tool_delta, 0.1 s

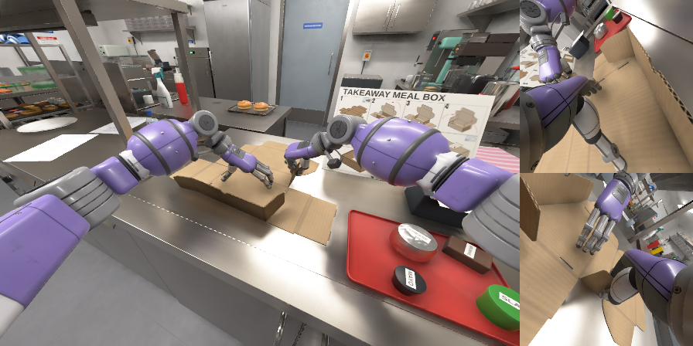R 117 338 479, 6 96 29, -89 -7 44, 0, tips 15 36 124, 18 49 125, 3 49 125, -13 47 122. L -45 360 443, 6 98 16, -97 2 23, 96, tips 15 31 112, 21 -124 113, 4 -124 113, -13 -125 110. Base. Head 13 36. Camera 1271, 0 58 81, 100 0 0

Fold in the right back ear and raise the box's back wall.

R502497499501501500501t501521492i501486494m501496497r500500500 L501496500500500501500t500500500i500500500m500500500r500499499 B500500500
